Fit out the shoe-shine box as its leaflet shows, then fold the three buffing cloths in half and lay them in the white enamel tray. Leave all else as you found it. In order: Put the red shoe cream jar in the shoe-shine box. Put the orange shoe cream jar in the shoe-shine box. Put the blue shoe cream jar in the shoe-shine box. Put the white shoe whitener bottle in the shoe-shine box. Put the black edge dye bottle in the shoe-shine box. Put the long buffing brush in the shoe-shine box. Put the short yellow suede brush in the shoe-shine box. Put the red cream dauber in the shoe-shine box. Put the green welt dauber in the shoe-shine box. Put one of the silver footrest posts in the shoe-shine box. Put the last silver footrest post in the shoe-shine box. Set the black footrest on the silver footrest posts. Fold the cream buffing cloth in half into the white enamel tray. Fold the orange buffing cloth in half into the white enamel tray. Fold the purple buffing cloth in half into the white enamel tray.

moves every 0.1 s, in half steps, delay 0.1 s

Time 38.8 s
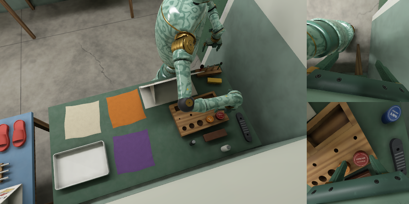C567 R614776348500600500600500501068e543713336 L614792489500600500600500506110e613749561

R575502553500484500504
R574502552500484500500
R574502552501484498500
R571508555500486497500
R566518556498488499500
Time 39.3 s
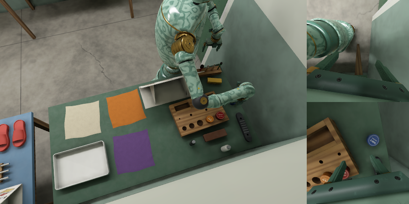C567 R633777362499600501599501515072e564719342 L614792489500600500600500506110e613749561

R551520549498490499500e557506531
R538514536e540500523
R520506520501496498500
R505502506501498498500
R500500500
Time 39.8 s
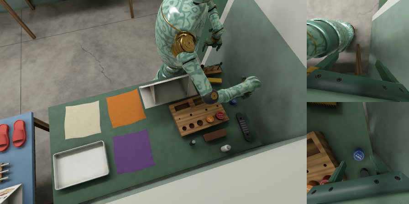C567 R645781373499600500597500523072e577720350 L614792489500600500600500506110e613749561

R498500499
R500500500500500500497
R500506500
R500516500500500500496
R500528497500502500500
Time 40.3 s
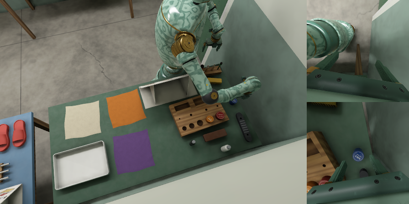C567 R645781373500600500597500523069e577721350 L614792489500600500600500506110e613749561

R501534498500502500495
R501538498
R500538500
R500532500
R500522500
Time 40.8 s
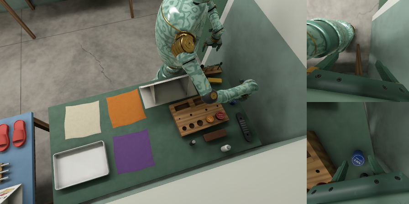C567 R646790373499600501597500522060e577724352 L614792489500600500600500506110e613749561

R500512500
hold
hold
R499498502500500500492
hold
hold
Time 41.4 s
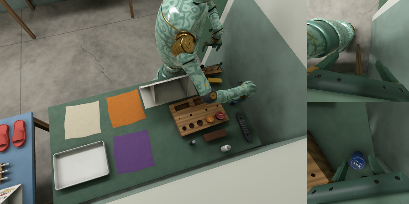C567 R646794373500600500597500522060e577726353 L614792489500600500600500506110e613749561

R500500500498500499492
hold
R500500500500500500492
hold
hold
